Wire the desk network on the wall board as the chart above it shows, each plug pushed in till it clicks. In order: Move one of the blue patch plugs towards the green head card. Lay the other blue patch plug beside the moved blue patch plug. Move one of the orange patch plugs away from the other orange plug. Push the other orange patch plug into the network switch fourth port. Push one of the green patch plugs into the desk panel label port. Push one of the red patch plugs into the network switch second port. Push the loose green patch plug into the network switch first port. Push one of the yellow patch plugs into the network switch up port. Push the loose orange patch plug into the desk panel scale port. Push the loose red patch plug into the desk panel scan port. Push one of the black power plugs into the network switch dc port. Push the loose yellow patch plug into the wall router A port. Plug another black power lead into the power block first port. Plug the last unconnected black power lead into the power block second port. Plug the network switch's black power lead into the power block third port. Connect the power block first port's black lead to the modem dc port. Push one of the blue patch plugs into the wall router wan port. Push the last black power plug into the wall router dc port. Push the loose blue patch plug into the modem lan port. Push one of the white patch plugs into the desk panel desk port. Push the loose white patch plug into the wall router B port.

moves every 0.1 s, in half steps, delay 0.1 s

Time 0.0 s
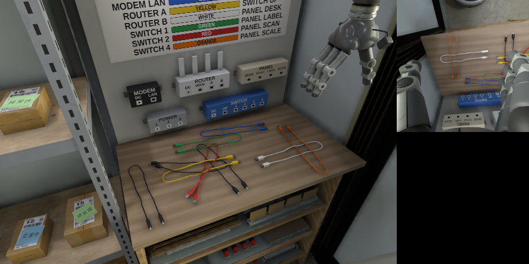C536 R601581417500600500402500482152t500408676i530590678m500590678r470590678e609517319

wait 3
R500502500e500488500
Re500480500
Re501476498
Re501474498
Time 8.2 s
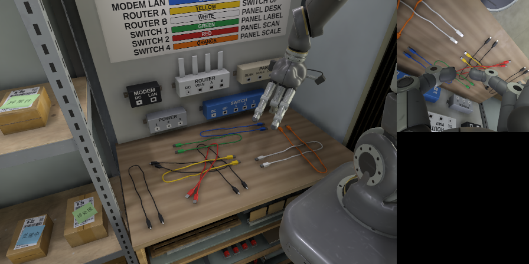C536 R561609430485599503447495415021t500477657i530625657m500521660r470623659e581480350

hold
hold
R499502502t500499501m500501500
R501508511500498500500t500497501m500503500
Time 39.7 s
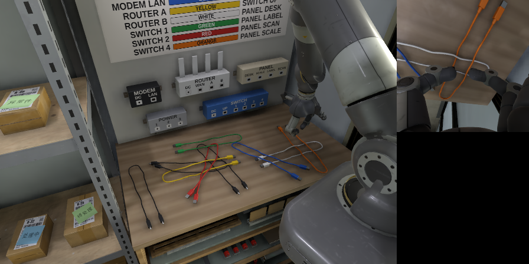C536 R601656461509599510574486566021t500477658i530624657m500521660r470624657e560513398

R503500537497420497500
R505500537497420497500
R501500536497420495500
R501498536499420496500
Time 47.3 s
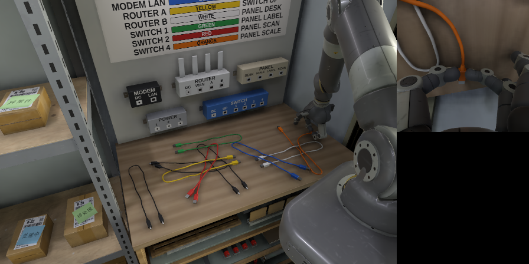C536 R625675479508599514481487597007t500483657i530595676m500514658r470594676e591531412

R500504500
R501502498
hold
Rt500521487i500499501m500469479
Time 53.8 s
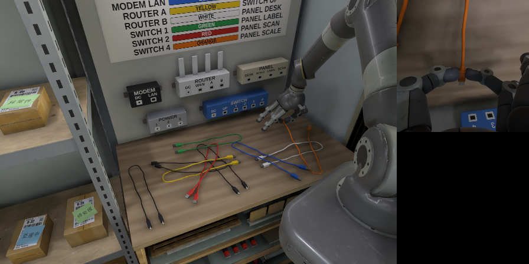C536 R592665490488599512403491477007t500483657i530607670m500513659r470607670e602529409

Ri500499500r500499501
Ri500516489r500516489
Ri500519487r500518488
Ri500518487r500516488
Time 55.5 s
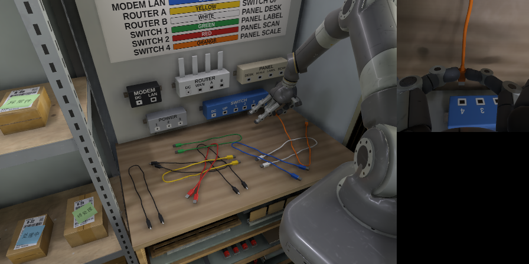C536 R585660502487598517408494462007t500483657i530626655m500513659r470626655e599533412

R481506547504498501500
R487506534
R492502520
R497500510
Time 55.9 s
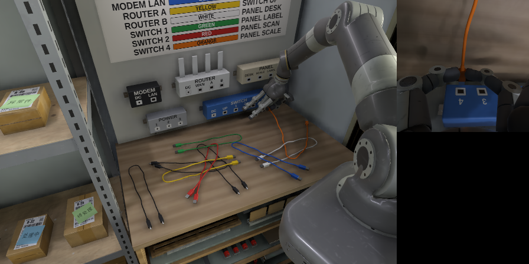C536 R580661513486597518409494459007t500483657i530626655m500513659r470626655e596542416

hold
R500500500
hold
R499500502
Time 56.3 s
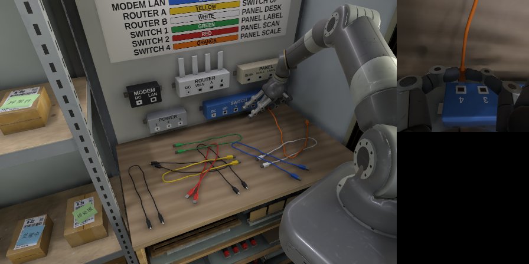C536 R579661514486597519409494459007t500483657i530626655m500513659r470626655e595543416

R496500507500502500500
R491500514
R491500516
R493500515
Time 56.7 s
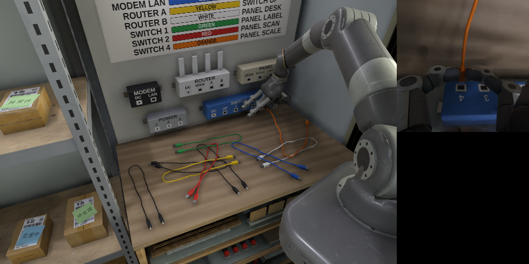C536 R578661516486597519408494460007t500483657i530626655m500513659r470626655e594545417

R496498511
R497498510
R498500508
R498500508502500501500
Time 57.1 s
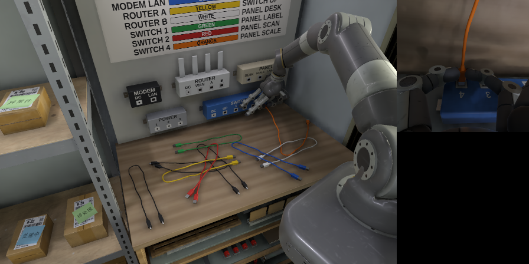C536 R577661519486597519409494460007t500483657i530626655m500513659r470626655e593548418

R498498508513502504500r500501498
R497496510524504510500r500504496
R498490508529504513500r500505495
R497488510531502514500r500506494
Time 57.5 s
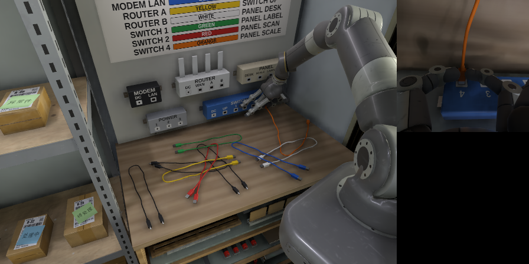C536 R577661519482594530408495460007t500483657i530626655m500513659r470627655e597544416

R497488510531502514500r500502497
R498490508529502513500r500498501
R497492510520502508500
R496494513
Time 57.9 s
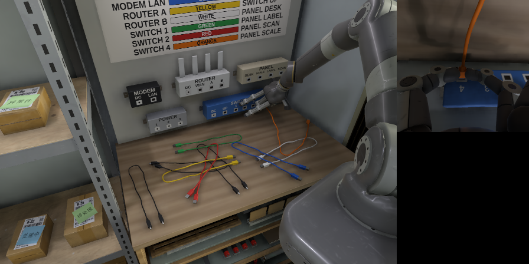C536 R577660520474583549408495460007t500483657i530626655m500514659r470627654e609540412

hold
hold
hold
hold
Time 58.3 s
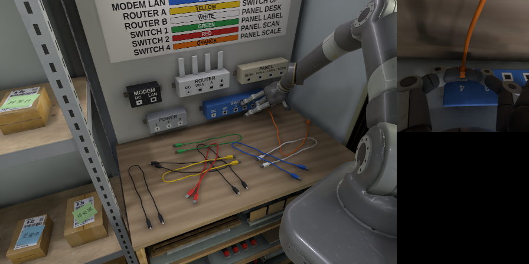C536 R577660520474582550408495460007t500483657i530626655m500514659r470626655e611540412

R493492517
R491490522
R489490528r500500501
R489492530r500495505
R489492530501502503500r500494506
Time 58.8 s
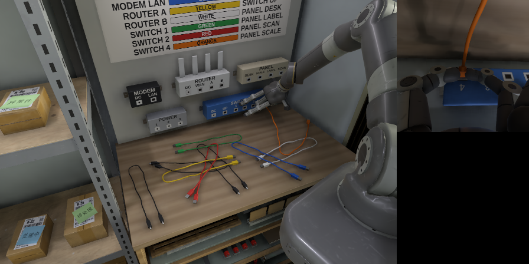C536 R576660521474582550409496459007t500483657i530626655m500514659r470627655e611541412

R490494526
Rr500494506
R489496522
R495496511
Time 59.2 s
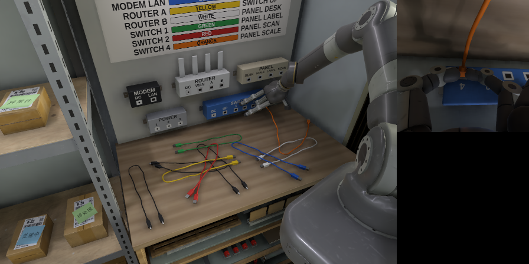C536 R576660522472582550410495457007t500483657i530626655m500514659r470626656e612542412

R497496501
R498498499
R497498501
hold
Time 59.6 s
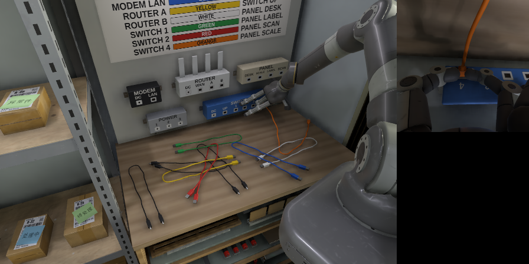C536 R576659522472582551410495457007t500483657i530626655m500513660r470624657e613541412

hold
Rt500510494m500483490r500502498
Rt500499500m500499500r500501500
Rt500498500m500501500
Rt500497500m500502500
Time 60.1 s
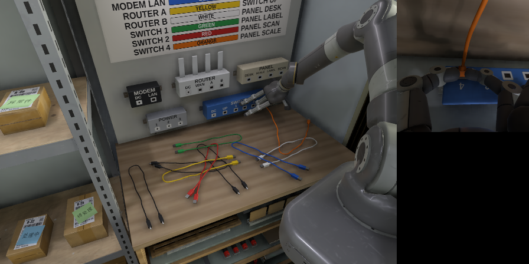C536 R576659522472582550410495457008t500482657i530626655m500513660r470625657e613541412

Rt500497500m500503500
Rt500492500m500508499r500498502
Rt500490500i500499501m500513499r500499501
R497496503t500493500m500510500r500498502
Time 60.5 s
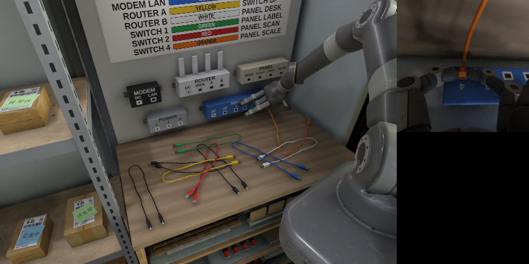C536 R576660522473582551409496458016t500478658i530626655m500518660r470626656e612541412

Rm500505500
Ri500499501r500499501
Rr500498502
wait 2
R497496503
R497492501
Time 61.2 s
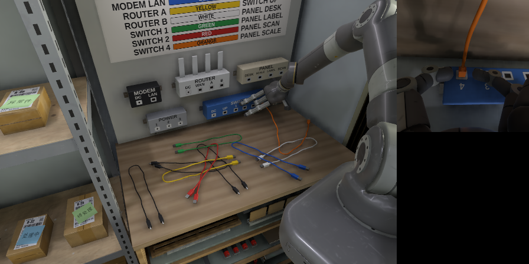C536 R576659521473582551409495458032t500471657i530625657m500527660r470626656e612541412

R500490500
R503480490r500498501
R508468475
R513460458r500500499
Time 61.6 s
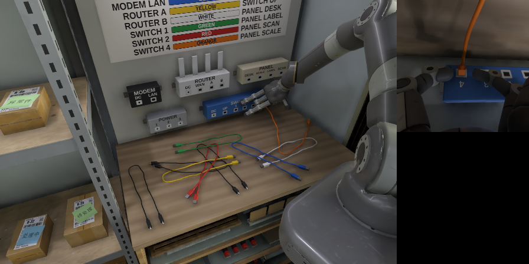C536 R577657520473582551409495459032t500471658i530625657m500527660r470624658e612538410

R513456443498500499500r500502498
R499462437496496499500
R474476437494490498500e493452475
R444492445490484497500
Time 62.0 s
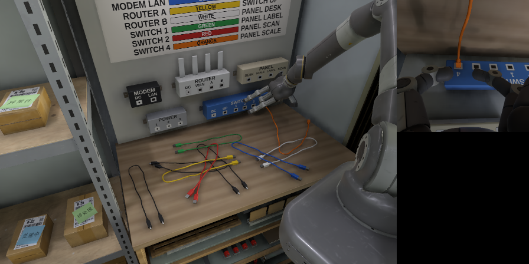C536 R578648509473582550409495459032t500471658i530625657m500527660r470624657e615526403

R414504454489478495500
R397512460488476492500
R393514460488476492500
R393512460488476492500
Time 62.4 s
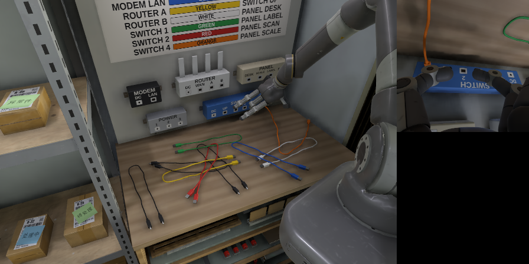C536 R561649498470587540416496446032t500471658i530625657m500527660r470624657e606520403

R395512461490476493500
R395512461490476491500
R393512460490474491500
R391510460490474491500
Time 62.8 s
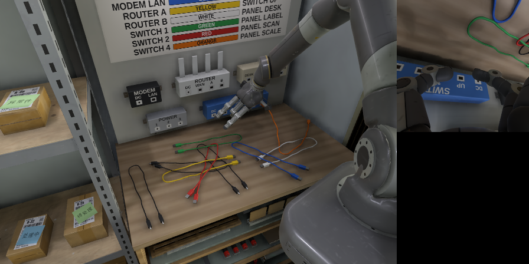C536 R538652489469591527427496432032t500471658i530625657m500527660r470624657e591520406

R395510461491476489500e415508505
R395510461493476489500
R395510461493476489500
R399512462493478489500
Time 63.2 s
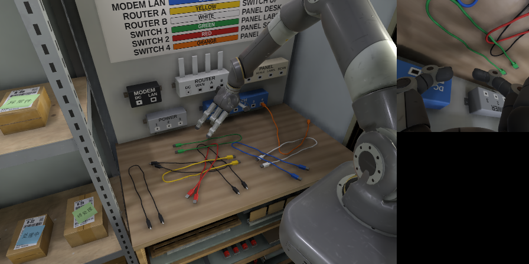C536 R514654479472595515442496419032t500471658i530625657m500527660r470624657e574523408

R401514463495478490500
R406518464495478488500
R410520466495480488500
R416520467497482491500
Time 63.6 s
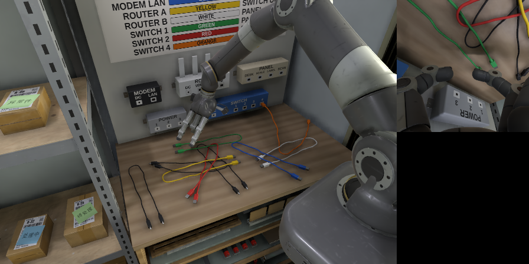C536 R492657471479598506457496410032t500471658i530625657m500527660r470624657e557529408

R423518472498482493500
R438514477498486493500
R459508485499490496500
R477504493
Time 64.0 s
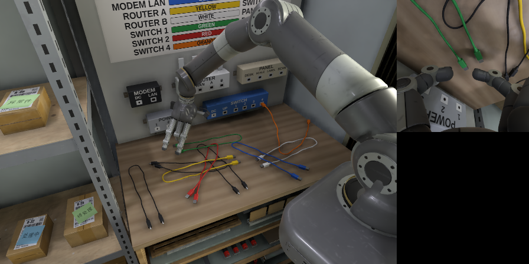C536 R475662464485599501469496405032t500471658i530625657m500527660r470624657e543537406

R492502498500498500500
hold
hold
hold
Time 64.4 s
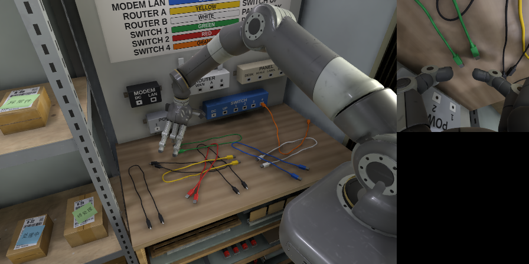C536 R472662463486599501471497404032t500471658i530625657m500527660r470624657e541539406

R503506503501498509500
R504516508502494520500
R507530513503490532500
R506538514502486540500
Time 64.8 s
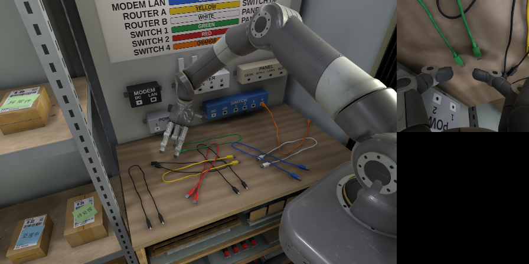C536 R472665464476597501475495403032t500471658i530625657m500527660r470624657e545539408

R500540513501488536500
R495538511502492528500
R492534506
R495526503500500506500
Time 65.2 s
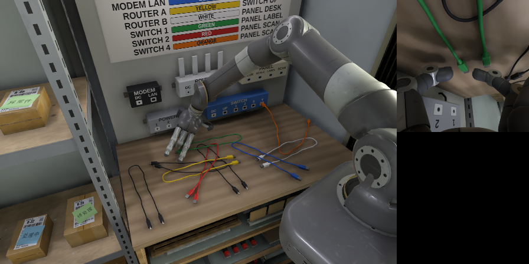C536 R471674467455589500484492402032t500471658i530625657m500527660r470624657e561550417

R496516501
R500510500
Rm500500501
hold
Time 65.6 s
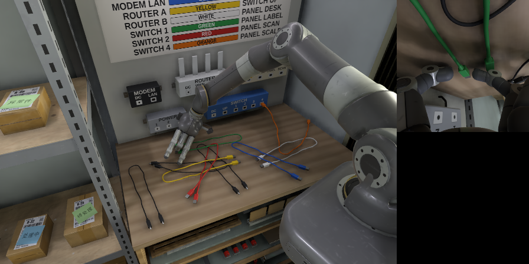C536 R470676467454589500484491402032t500472657i530625657m500526659r470624657e562554418

Rt500500501
hold
Rt500503501m500496501
Rt500504500m500495500
Rt500504500m500495500
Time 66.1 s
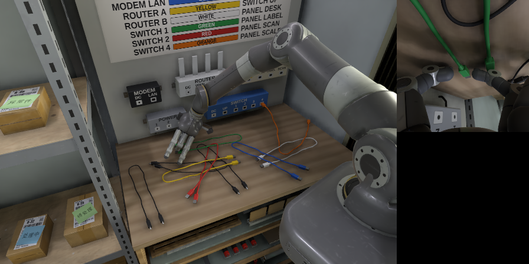C536 R470676467454589500484491402030t500472658i530625657m500526660r470624657e563554418

Rt500504500m500495499
Rm500495500
Rt500503500m500495500
Rt500503500m500495500
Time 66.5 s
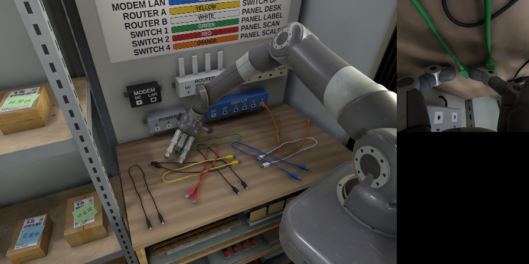C536 R471676467454589500484492402020t500476657i530625657m500519660r470624657e563554418

Rt500503500m500495500
Rt500504500m500495500
Rt500502499m500495498r500499501
Rt500510494i500496503m500483489r500497503
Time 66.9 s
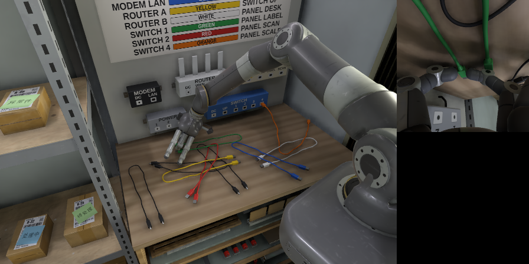C536 R471676467454589500484491402013t500479658i530625657m500515661r470624657e563554418

Rt500516490i500493506m500473480r500494505
Rt500518489i500493506m500472480r500492506
R503494497t500519489i500492506m500471480r500492506
R504482493t500520489i500492506r500492506
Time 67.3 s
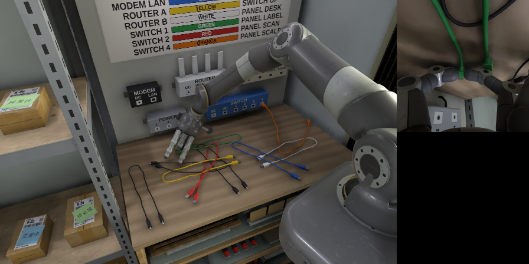C536 R470676467454589499484491402007t500481656i530621660m500512658r470619661e563554418

R509462484t500521488i500492506m500470479r500492505
R513448473t500518490i500492505m500473482r500492505
R511452470t500515492i500492505m500477486r500492505
R506468475t500511494i500492505m500482489r500492505
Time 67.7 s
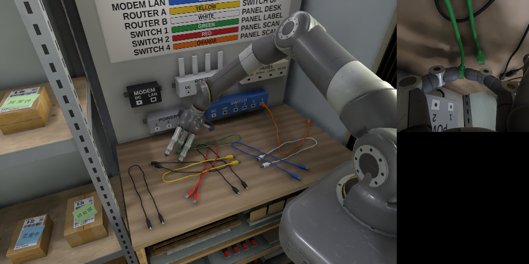C536 R472669464454589500484491402007t500482658i530611668m500512660r470609668e566546417

R502484488t500510495i500492505m500484491r500492505
Ri500492505r500492504
Ri500493503r500492504
Ri500496502r500493503
